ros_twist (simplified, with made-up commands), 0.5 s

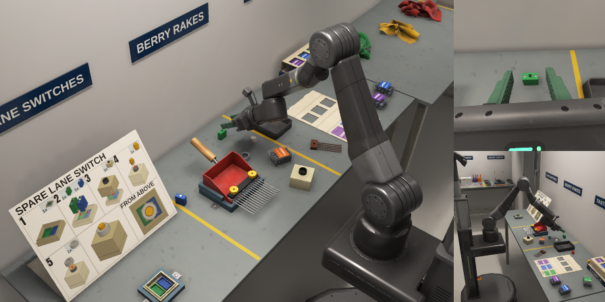R 712 -95 91, 82 7 -57, 8 -100 0, 50. Base. Camera -202 979 1183, 49 -57 -66, -76 -65 0

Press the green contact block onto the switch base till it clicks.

twist: {linear: {x: 0.045, y: 0.005, z: -0.091}, angular: {x: 0.00, y: 0.01, z: -0.09}}
gripper: {position: 0.050}
cmd_vel: {linear: {x: 0.000, y: 0.000}, angular: {z: 0.000}}
